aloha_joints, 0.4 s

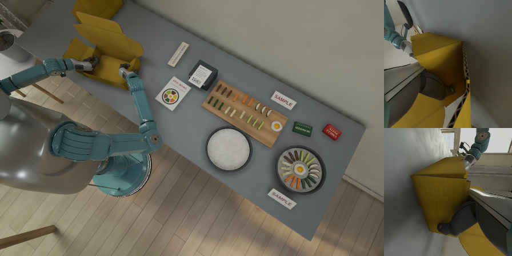R joints 24 30 -37 100 52 -31 -75, 534 -98 50, 76 9 -65, 2 99 16, 38, tips 15 21 124, 21 78 126, 4 70 125. L joints 27 39 -48 105 28 -27 -66, 535 136 50, 89 4 -46, 4 99 17, 0, tips 16 -40 124, 22 -52 126, 4 -51 124. Torso joints 321. Base. Camera 63 -655 1066, 24 12 -96, 31 -95 -5
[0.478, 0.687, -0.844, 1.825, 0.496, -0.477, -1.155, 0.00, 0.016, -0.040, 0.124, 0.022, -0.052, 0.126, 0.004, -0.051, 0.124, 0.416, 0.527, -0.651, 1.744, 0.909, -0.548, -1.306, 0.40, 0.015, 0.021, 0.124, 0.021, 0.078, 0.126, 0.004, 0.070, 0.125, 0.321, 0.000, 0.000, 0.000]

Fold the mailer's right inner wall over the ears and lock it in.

[0.468, 0.686, -0.845, 1.815, 0.482, -0.457, -1.164, 0.00, 0.018, -0.066, 0.112, 0.019, -0.030, 0.114, 0.004, -0.048, 0.122, 0.412, 0.558, -0.663, 1.726, 0.991, -0.484, -1.358, 0.16, 0.016, 0.034, 0.122, 0.021, 0.069, 0.124, 0.004, 0.058, 0.123, 0.321, 0.000, 0.000, 0.000]
